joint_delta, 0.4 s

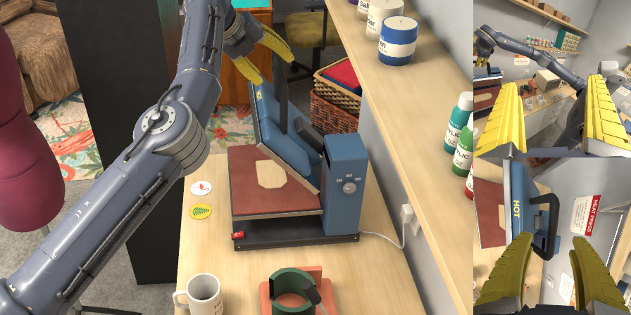R joints 111 -5 -90 42 -140 101 -44, 839 23 474, 61 -15 -77, 65 -46 60, 70. L joints 69 85 -9 121 -41 67 -13, 292 298 687, 24 -97 -7, -89 -25 38, 110. Camera 150 -759 1054, 45 63 -63, 78 -62 -5

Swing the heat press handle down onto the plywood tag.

R478487501459500469493460 L499500500500501500500500
